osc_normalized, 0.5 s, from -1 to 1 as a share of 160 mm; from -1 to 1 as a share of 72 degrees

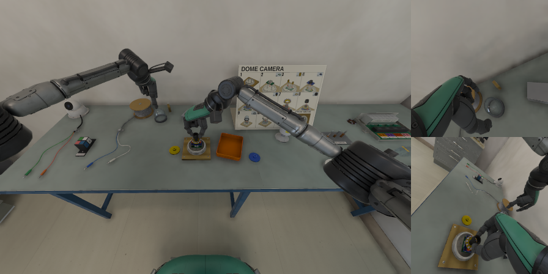R 562 36 800, 1 0 -100, 27 96 1, 8, tips 16 31 125, 16 63 126, 7 45 63, -10 43 56, -22 42 51. L 751 227 824, -1 0 -100, -97 -24 1, 47, tips 15 -4 123, 15 -89 124, 6 -44 74, -10 -40 66, -21 -39 59. Base. Head 0 32. Camera 204 0 1175, 67 0 -74, 0 -100 0

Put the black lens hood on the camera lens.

[0.002, 0.000, -0.005, 0.003, -0.003, 0.000, 1.00, 0.000, 0.000, 0.000, 0.000, 0.000, 0.000, 0.000, 0.000, 0.000, 0.000, 0.000, 0.000, 0.000, 0.000, 0.000, 0.030, 0.036, -0.022, 0.001, 0.003, 0.007, 0.02, 0.000, 0.000, 0.000, 0.000, 0.000, 0.000, 0.000, 0.000, 0.000, 0.000, 0.000, 0.000, 0.000, 0.000, 0.000, 0.000, 0.000, 0.000, 0.000, 0.000]
